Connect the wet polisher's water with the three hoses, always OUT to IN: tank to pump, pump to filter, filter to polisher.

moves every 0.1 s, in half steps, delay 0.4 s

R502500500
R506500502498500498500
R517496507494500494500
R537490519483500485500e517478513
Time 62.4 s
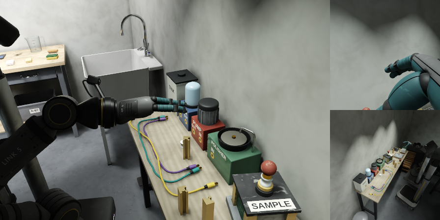C530 R500573375560552561580462454081t513490603i518589604m503590605e395606328

R563484538470500474500e530462524
R583482567453494461500e544448535
R597486602436486450500e558436552
R598502644420472443500e569428567
R591534688404456440500e578426585
R571580724390436445500
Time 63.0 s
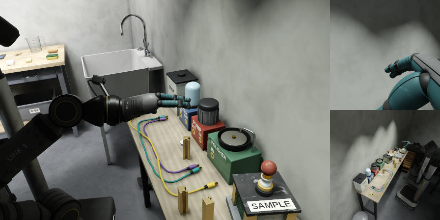C530 R506572379564552556576451458081t513490603i518589604m503590605e398602330

R545640742381420454500
R512696736374406469500e583450623
R480742702373402485500e575464627
R454770651374402503500e569478626
R438776594381412516500e560490616
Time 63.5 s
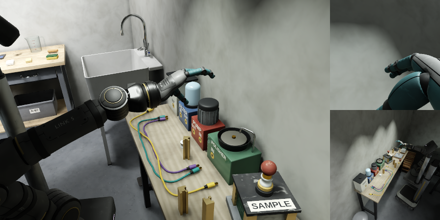C530 R524576409573555541554417515081t513490603i518589604m503590605e413588346

R437750540393424523500
R442704504411442524500
R455646483433458521500
R471590482457474515500
R485544487
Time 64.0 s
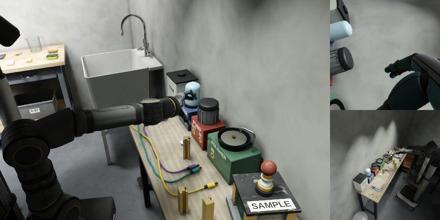C530 R518623443554580525512463592081t513490603i518589604m503590605e426583369

hold
hold
hold
hold
hold
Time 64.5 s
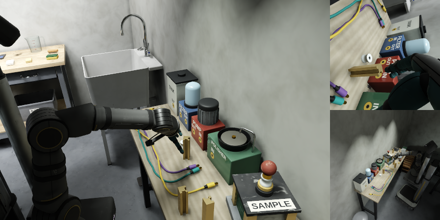C530 R511648441541591504491500600081t513490603i518589604m503590605e430584377

hold
R502498498
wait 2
B500502501
B501508503
B502518507
B504530512
B505541517
B506551521
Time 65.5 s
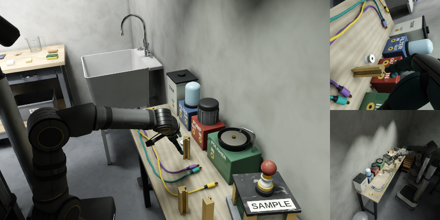C530 R510648441541591504491500600081t513490603i518589604m503590605e430584378

B507559524
B508565526
B508569528
B508572530
B507573530
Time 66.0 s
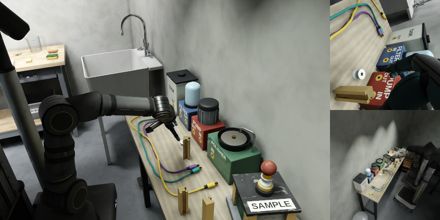C530 R507648468540591507485500599081t513490603i518589604m503590605e430584401

B508572529
B507568528
B507563526
R502498496 B506556523
B506548520
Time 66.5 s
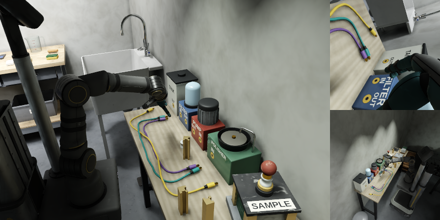C530 R496648514539591510475500597081t513490603i518589604m503590605e427584438

B505538516
B504528511
B502516506
hold
hold
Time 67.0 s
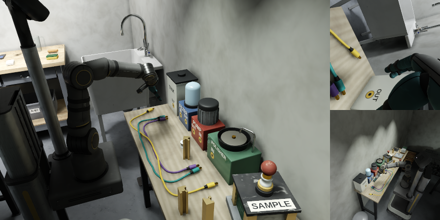C530 R486648547538591513467500595081t513490603i518589604m503590605e423584466

hold
hold
hold
hold
hold
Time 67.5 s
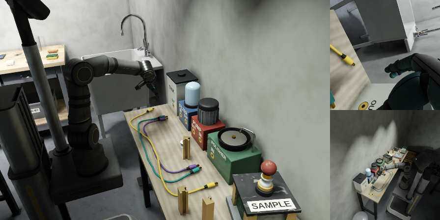C530 R484648552538591514467500594081t513490603i518589604m503590605e422584470

R506518504t500505501i500495501m500495500
R511538509500500502500t500510501i500490501m500489500
R515564513498500504500t500511501i500488501m500488500
R515580515t500512500i500488500m500488500
R513592513498500504500t500511500i500489500m500488500
R513596513498500504500t500511500i500489500m500488500
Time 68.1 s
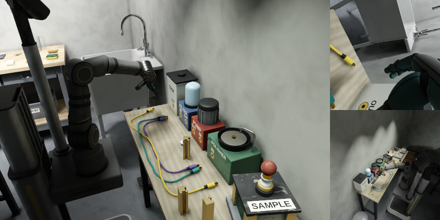C530 R484650552538591514466500594077t513494604i518583605m503585605e422584472

R513592511498502504500t500513500i500489500m500488500
R511582511498500504500t500506500i500497500m500499500
R508558505t501521496i500488498m500494499
R504532504500500502500t500501500i500497500m500497500
Rt500506499i500494499m500496499
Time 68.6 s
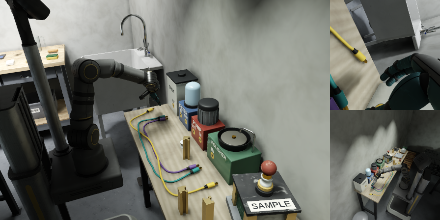C530 R487667555535593513466500594042t513512605i518566606m504566605e426588483

Rt500494501i500503500m500499500
Ri500502500
hold
R502510498t500499500m500501500
R502532500t500511498i500494499m500497499
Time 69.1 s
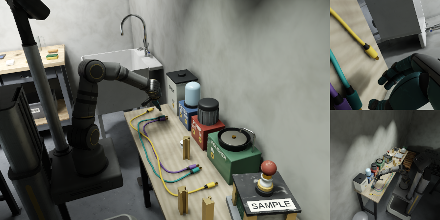C530 R488674556534593512467500594026t513521604i518558605m504561605e428590488

R502552502t500502500i500499500m500498500
R502562502t500508499i500495500m500497500
R502556504500498502500t502520493i499487496m500493498
R500546506500494502500t500499500i500499500m500500501
R499534510500490500500t499492502i500504501m500501501
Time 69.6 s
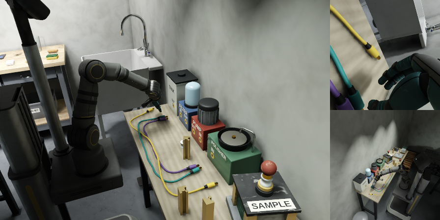C530 R488678557534593512467500594022t513524603i518557605m504560604e429591489

R499528512500486500500
R499522510500488500500t500492502
Rt501495501
hold
Rt500499500
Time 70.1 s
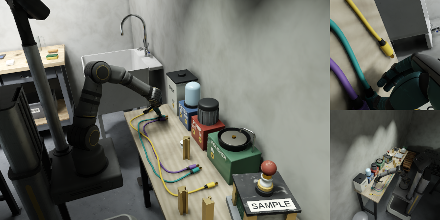C530 R488686558533593513463500593021t512524604i517557605m504558605e432594494

Rt500501500
Ri500501500
hold
R498500498i501501500
hold
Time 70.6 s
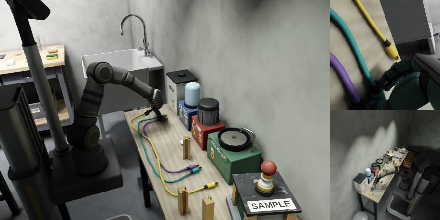C530 R487688559533593514460500592025t512520604i517557605m504558605e434596496

R496500498
Ri500501501
hold
hold
hold
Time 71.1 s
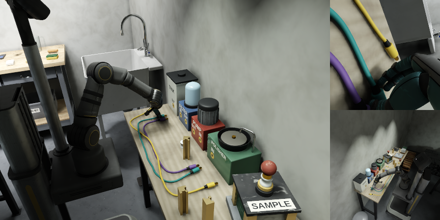C530 R487688559533593514460500592025t512521604i518558605m504558605e433596495

Rt500503500i500497500m500497500
Rt500505500i500494500m500495500
Rt500505500i500494500m500495500
Rt500505500i500493499m500495500
Rt500501500i500494499m500495500
Rt500499500i500498499m500495500
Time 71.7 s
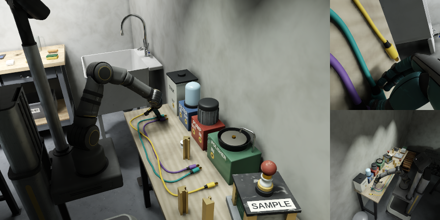C530 R487688559533593515460500592022t513522605i517557606m504557605e433595495

Rt501505499i500496499m500499500
Rt501514496i500492498m500499499
Rt502520493i500489496m500497497
Rt502519493i500488495m500495497
Rt502518494i499487495m500494497
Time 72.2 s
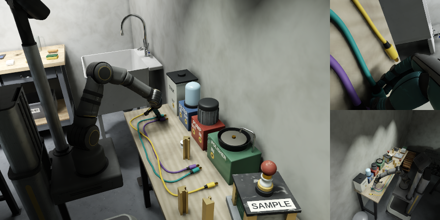C530 R487688559533593515460500592016t512523605i517552605m503551606e433595495

hold
hold
Rt502517494
hold
hold
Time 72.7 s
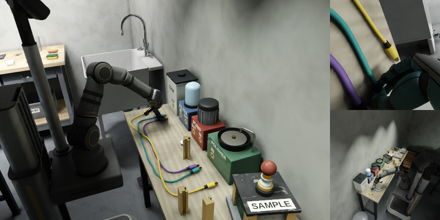C530 R487688559532593515460500592012t513527604i518551605m503552605e433595495

R502496500t501514496i500489497
R502478498t501512497i500491498m501495499
R502456498t501513496i499490497m501495498
R504432496t501513496i499491497
R507422489500498500500
R524424472500496500500
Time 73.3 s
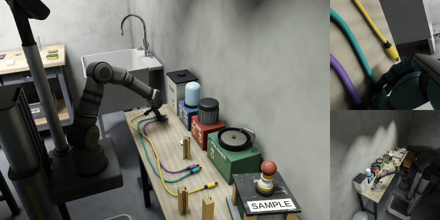C530 R487688559533593514460500592012t512526604i518551606m503552605e433595495

R541436449500492500500
R559454428500490500500
R569472417500490500500
R569498421500490500500t501516495i499490496
R564520436500492500500t501517494i499488496m500495498
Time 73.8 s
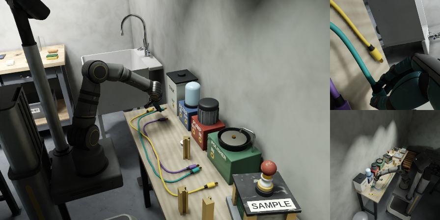C530 R490674555533593515457500591012t513526605i518551606m504551605e431591489

R547542459t500513496i499491497m500496499
R533552480
R518542493t499512496
R508526497
Rt499513495i499490496
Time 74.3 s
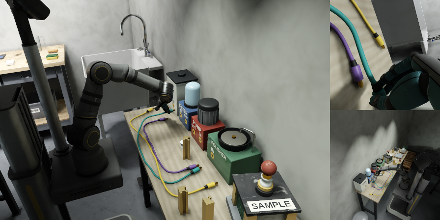C530 R501674543532593517453500588012t514527604i518552606m503551605e437593488

Rt499515495i499489496
Rt499517494i500488495m501495497
Ri500487495
R502498498498496502500
R506498500498488506500m500495498
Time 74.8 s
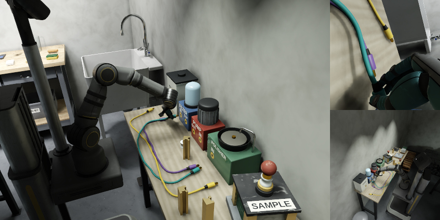C530 R503680542532593517453500588012t514527604i517552606m503551605e440595491

R510496499497480508500
R514496499497476510500
R514496501497480508500t498512496i499491497m500497499
R514498501498486506500
R514500503
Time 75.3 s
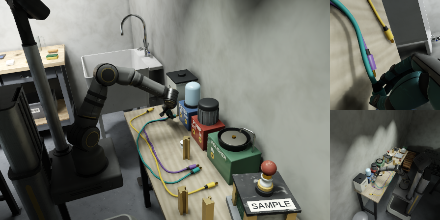C530 R504679542529594518449500586012t514527604i518551605m504551604e441597492

R516500503t498512496
R518500505
R518498505
R514498503
Rt497514496i500489497m501496499
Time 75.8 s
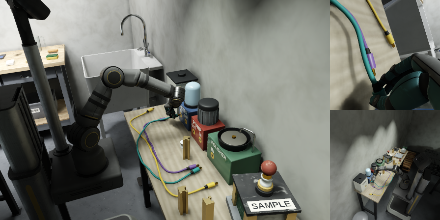C530 R506679543523595519441499581012t514527604i518552606m503551605e446601494

Rt497515495i499487496m501495498
Rt497516494i499486495
hold
R506500500m500494498
R508500499t497520492i499483493m500493497
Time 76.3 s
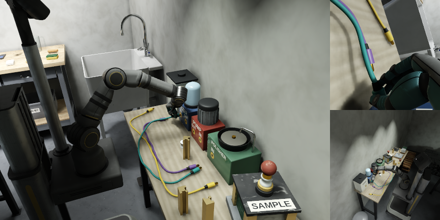C530 R508679543523595519441498581012t514527604i518552606m504552605e447602494

R514500499t499531485i498476488m500489495
R520498499500498500500t501535481i498473486m500487494
R524498498
R526500498500498502500t501535480
R532498498m501487494
R534500498500498500500
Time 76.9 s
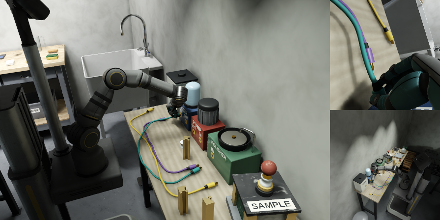C530 R509679543523595519441498581011t514528604i519551606m503551605e448603495

R532500498t503534480
hold
hold
hold
R520498497500504498500
